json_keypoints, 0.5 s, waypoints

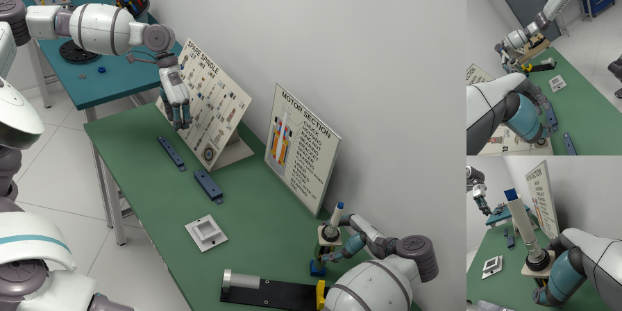R 807 -289 133, -56 43 -71, 61 79 -1, 64, tips 21 16 153, 33 100 155, 9 100 155. L 638 264 220, 0 -1 -100, -4 100 -1, 29, tips 21 -34 154, 34 -82 154, 9 -83 154. Base. Camera 162 -707 1143, 42 57 -70, 84 -54 7
{"right": {"points": [874.7, -340.4, 217.4, 781.5, -321.8, 133.1, 832.9, -255.7, 132.4], "thumb": [21.0, 15.9, 152.9], "index": [33.1, 99.7, 154.9], "middle": [8.9, 100.4, 154.6]}, "left": {"points": [638.1, 264.9, 339.8, 636.7, 288.3, 219.6, 638.9, 239.8, 219.9], "thumb": [21.1, -33.6, 153.6], "index": [34.0, -82.5, 154.3], "middle": [9.4, -82.5, 154.1]}, "base": [0.0, 0.0, 0.000]}

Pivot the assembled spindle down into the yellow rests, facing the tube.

{"right": {"points": [871.4, -341.2, 199.7, 778.2, -321.1, 115.7, 830.2, -255.4, 115.5], "thumb": [21.0, 16.0, 153.0], "index": [33.1, 100.0, 154.9], "middle": [8.8, 100.2, 154.3]}, "left": {"points": [638.2, 264.8, 339.8, 636.7, 288.4, 219.7, 638.9, 239.7, 220.0], "thumb": [21.1, -32.9, 152.9], "index": [34.1, -82.9, 154.5], "middle": [9.1, -83.0, 154.1]}, "base": [-0.1, -0.1, 0.000]}
